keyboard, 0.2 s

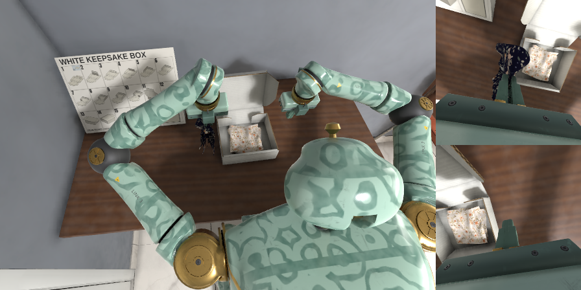R 245 635 489, -2 98 17, 99 0 12, 0. L -43 552 402, -3 99 17, 99 1 12, 4. Base. Camera 764, -2 87 50, 100 2 0

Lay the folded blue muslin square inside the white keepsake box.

R> d18 f2 w7 L> d19 w11 x4
